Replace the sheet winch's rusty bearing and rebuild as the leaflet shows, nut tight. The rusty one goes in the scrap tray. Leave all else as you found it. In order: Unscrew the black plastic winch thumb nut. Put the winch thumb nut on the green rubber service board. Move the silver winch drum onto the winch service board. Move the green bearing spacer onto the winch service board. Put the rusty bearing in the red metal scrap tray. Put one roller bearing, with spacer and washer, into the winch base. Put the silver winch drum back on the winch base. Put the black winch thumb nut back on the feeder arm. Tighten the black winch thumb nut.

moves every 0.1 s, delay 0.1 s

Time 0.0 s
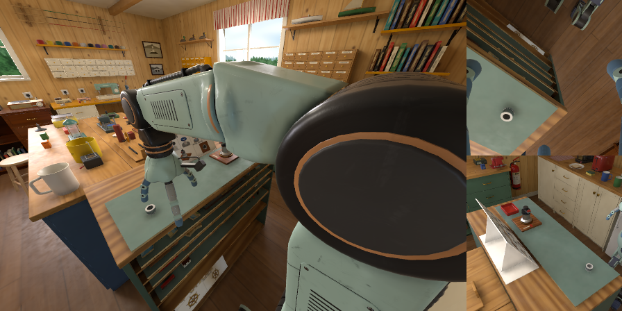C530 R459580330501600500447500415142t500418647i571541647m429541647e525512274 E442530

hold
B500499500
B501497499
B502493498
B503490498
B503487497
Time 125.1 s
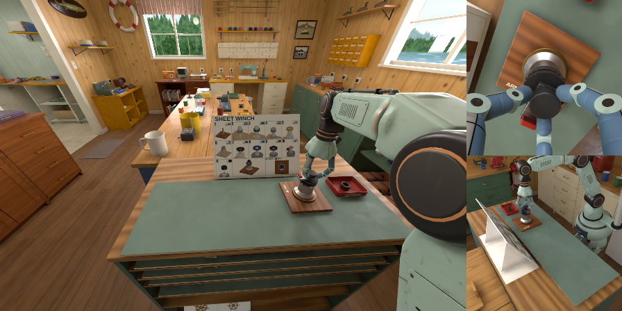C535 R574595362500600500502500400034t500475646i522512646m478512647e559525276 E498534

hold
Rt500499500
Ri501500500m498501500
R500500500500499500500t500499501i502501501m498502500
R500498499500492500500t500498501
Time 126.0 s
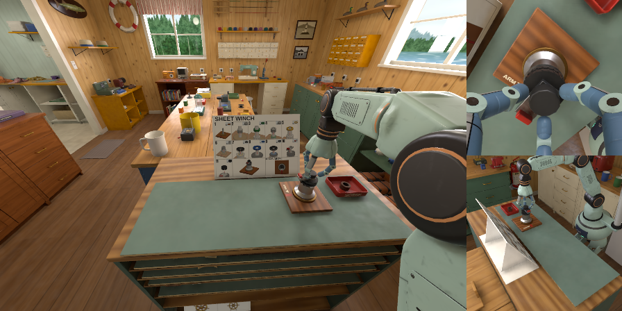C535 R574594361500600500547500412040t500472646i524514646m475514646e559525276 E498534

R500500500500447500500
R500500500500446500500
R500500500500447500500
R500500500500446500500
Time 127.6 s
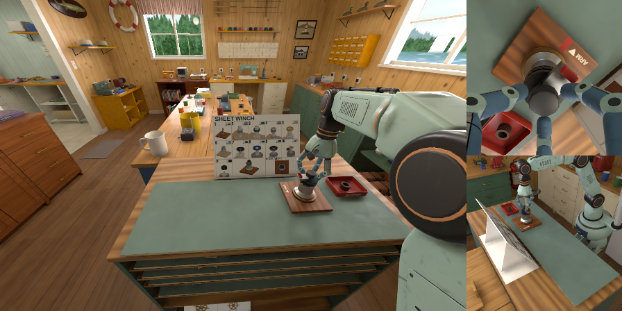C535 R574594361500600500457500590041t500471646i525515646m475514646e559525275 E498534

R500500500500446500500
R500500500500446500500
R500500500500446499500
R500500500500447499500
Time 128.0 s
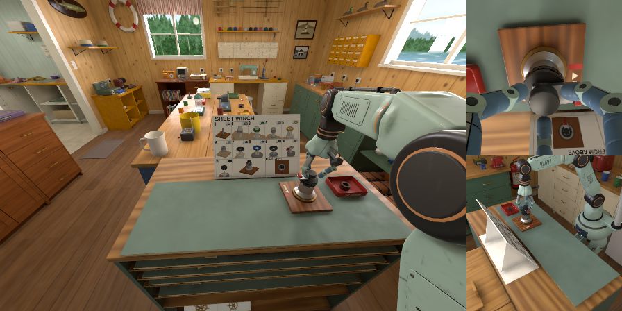C535 R574594361500600500405500531041t500471646i525515646m475514646e559525275 E498534

R500500500500447499500
R500500500500447499500
R500500500500446500500
R500500500500446500500
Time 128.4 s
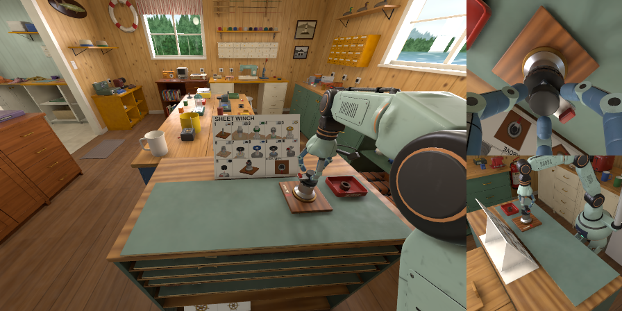C535 R574594361500600500411500454041t500471646i525515646m475514646e559525276 E498534

R500500500500449499500
R500500500500462499500
R500501500500475500500
R500501500500488500500
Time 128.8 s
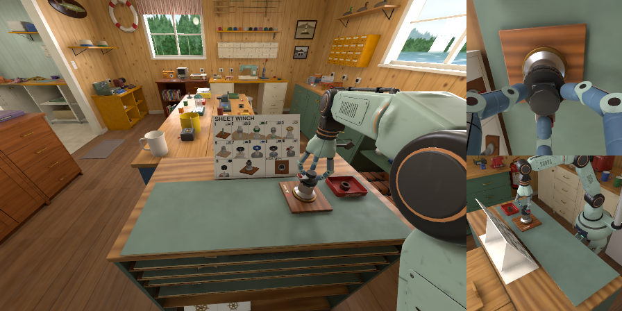C535 R574594362500600500458500409041t500471646i525515646m475514646e559525276 E498534

hold
R500500500500499500500
Rt500505500i495497500m504498500
Rt500510500i491495500
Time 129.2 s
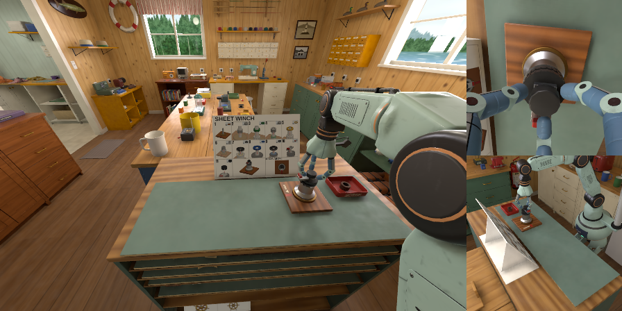C535 R574594362500600500465500406040t500472646i524514646m476514646e559525276 E498534

Rt500504500i495497500m504498500
Rt500499500i501500500m504498500
Rt500503499i496497498m503498499
Rt500510497i489493495m509494496
Rt500513495i485492493m512493494
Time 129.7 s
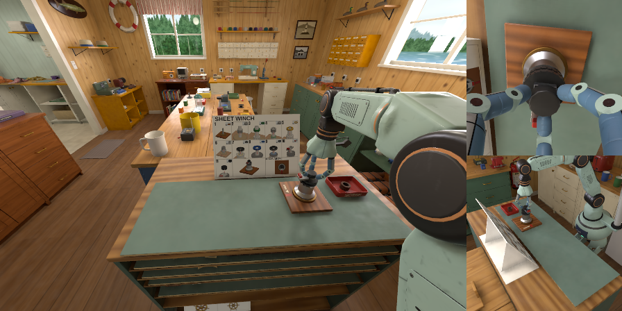C535 R574595362500600500465500406030t500477646i520512646m480512646e559525276 E498534

Ri486492494
Rt500511496
R500500500500504500500
R500500500500522500500
R500500500500541500500
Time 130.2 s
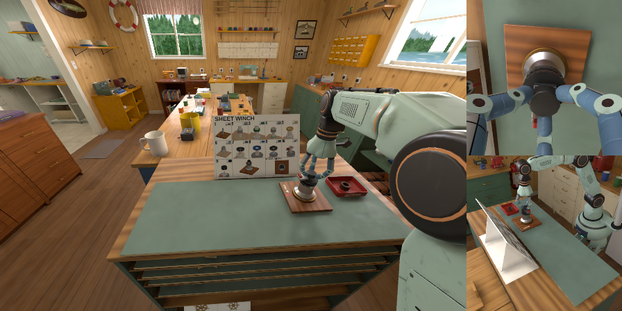C535 R574595362500600500444500417030t500477647i521511646m480512646e559525276 E498534

R500500499500550501500m512492494
R499500499500552501500t500512495i484491493m513491493
R499500500500553500500t500514494i482491492m515490492
R500500500500553500500t500515493i482491491m516490491
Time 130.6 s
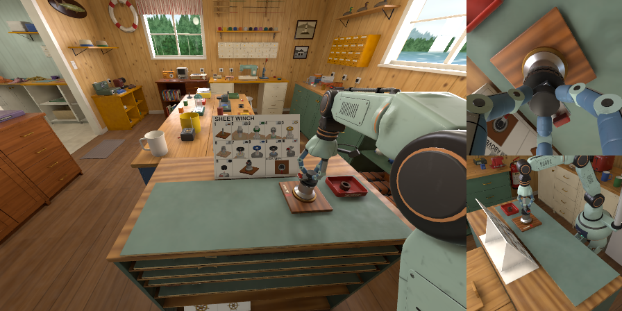C535 R574595361500600500404500471030t500477647i520511646m480512646e559525275 E498534

R500500500500552501500m516490492
R500499500500552501500
R499499500500553501500
R499500500500552501500
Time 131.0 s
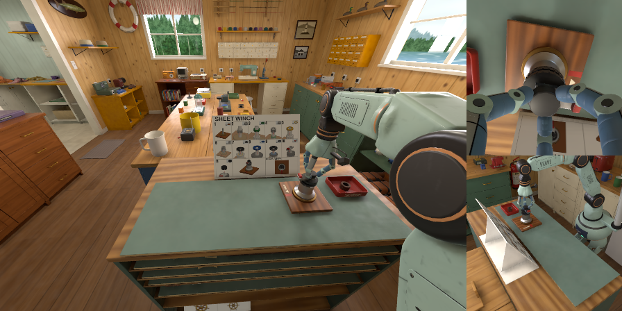C535 R574595361500600500412500547029t500478646i520511646m480512646e559525276 E498534

R500500500500552500500
R500499500500552500500
R500499501500552501500
R500499501501552501500
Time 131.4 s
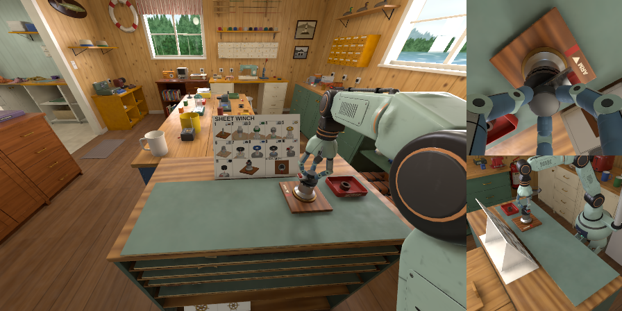C535 R574595361500600500470500595029t500478646i520511646m480512646e559525276 E498534

R500499500501553500500
R500499500500553500500
R500500501500553501500t500514494i481491491m516488491
R500500500500553501500
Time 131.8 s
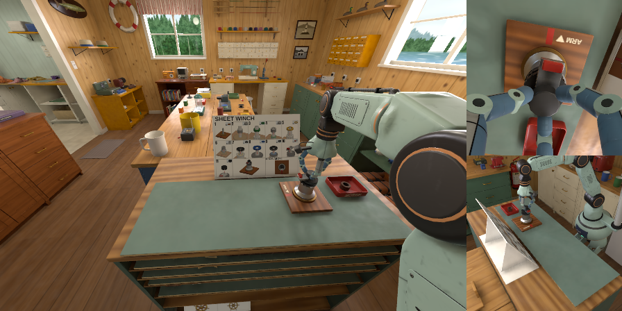C535 R574595361500600500547500588029t500478646i520511646m480512646e559525276 E498534

R500499500500552500500
R500499500500553500500
R500499500500553500500
R501499500500553500500
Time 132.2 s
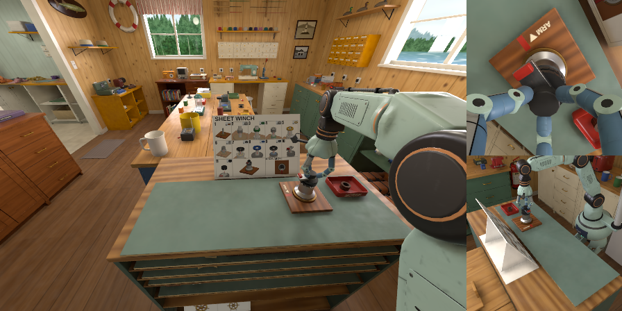C535 R574595361500600500596500529029t500478646i520512646m479512646e559525276 E498534

R500499500501552500500
R500499499501552500500
R500499499500552501500
R500499499500553501500
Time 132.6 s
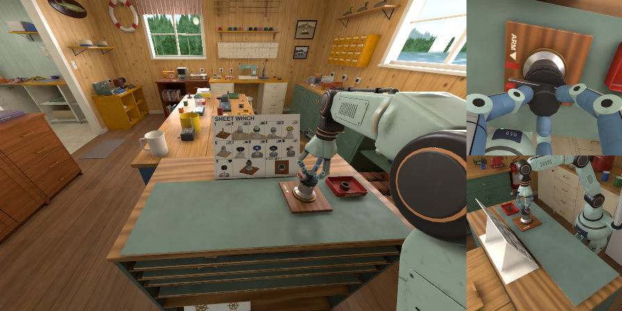C535 R574595361500600500584500445029t500478646i520512646m479511646e559525275 E498534

R500499499500553500500
R500499499500553500500
R500499499500553501500
R500499499500549501500t500511496i487493494m513492494
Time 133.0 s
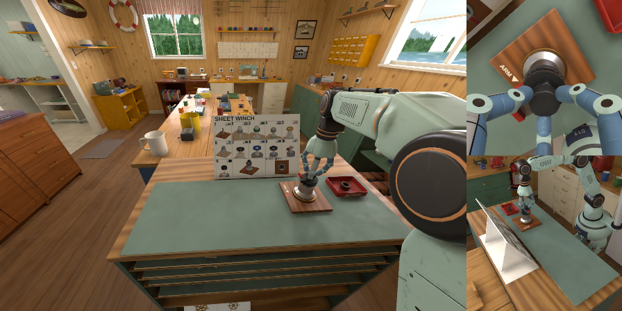C535 R574595361500600500528500404029t500477646i520511646m479511646e559525275 E498534

R499499500500530500500t500504498i495497498m504497498
R499499500t500499500i501501500m499501500
R500499500500502500500t500497500i502502500m497501500
Rt500496500i503503500m496502500
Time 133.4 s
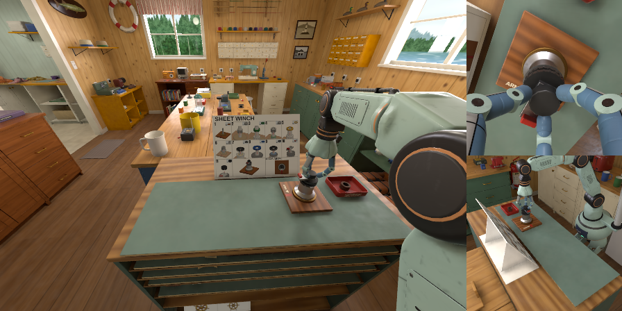C535 R574594362500600500502500400034t500475647i522512647m478513646e559525276 E498534

hold
Ri502501500m499501500
Rt500499500i502501500m499501500
R500500500500498500500t500499500
R500500500500492500500
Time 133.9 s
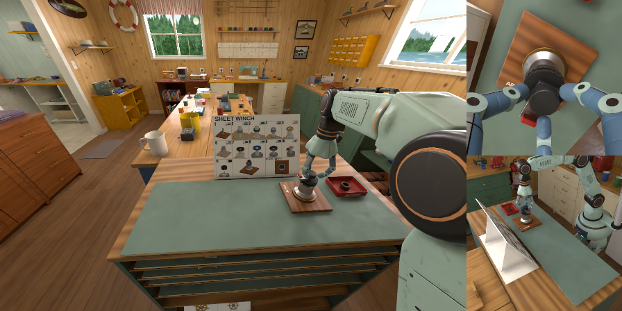C535 R574594362500600500502500400040t500472647i524514647m475514646e559525276 E498534

R500500500500482500500
R500500500500466500500
R500500500500452499500
R500500500500446499500
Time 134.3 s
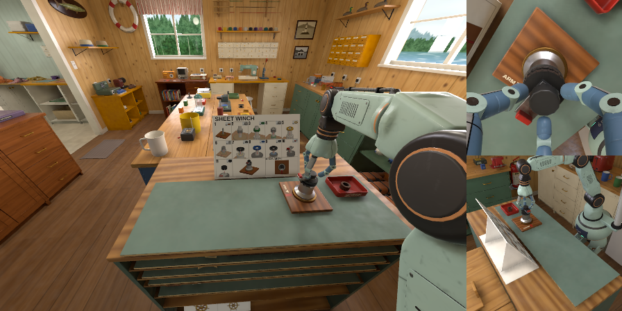C535 R574594362500600500539500408041t500471647i525515647m475514646e559525276 E498534

R500500500500445500500
R500500500500444500500
R500500500500444500500
R500500500500444499500
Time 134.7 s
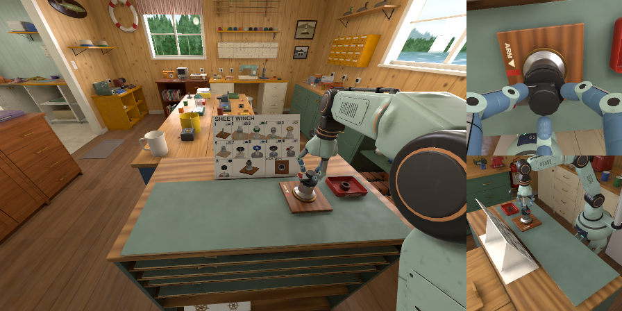C535 R574594362500600500597500476041t500471647i525515647m475514646e559525276 E498534

R500500500500444499500
R500500500500445500500
R500500500500444500500
R500500500500444499500
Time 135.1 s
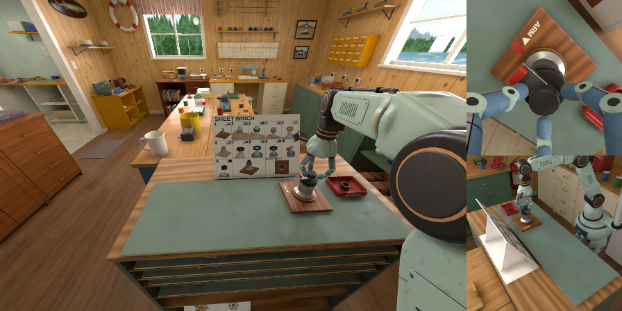C535 R574594362500600500588500547041t500471647i525515647m475514646e559525275 E498534

R500500500500444499500
R500500500499444500500
R500500500499444500500
R500500500500445499500
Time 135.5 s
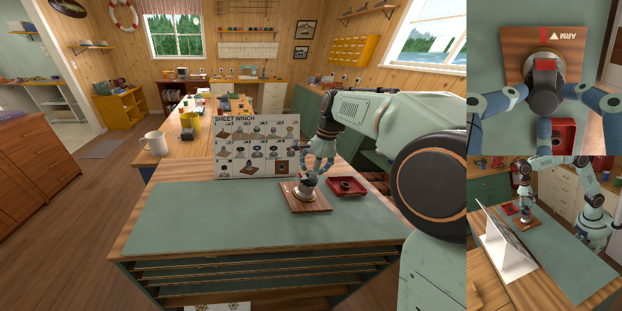C535 R574594361500600500515500599041t500471647i525515647m475514646e559525276 E498534

R500500500500444499500
R500500500500444499500
R500500500500445500500
R500500500500445500500
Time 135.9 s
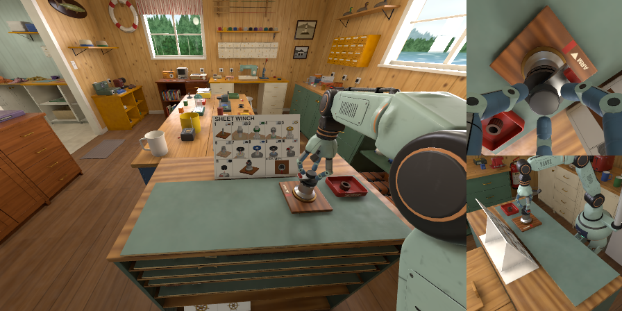C535 R574594362500600500445500583041t500471647i525515647m475514646e559525275 E498534

R500500500500444499500
R500500500500444499500
R500500500500444499500
R500500500500445499500
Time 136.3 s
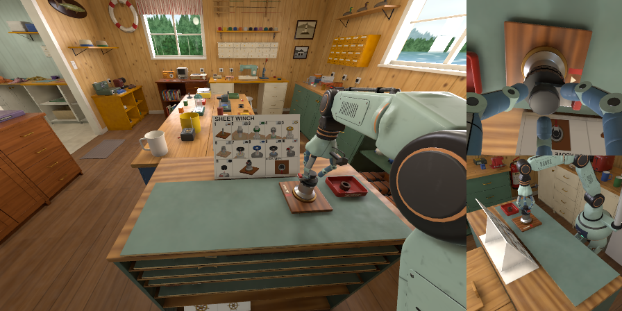C535 R574594362500600500401500515041t500471647i525515647m475514646e559525275 E498534

R500500500500447499500
R500501500500459500500
R500501500500475500500
R500501500500487500500
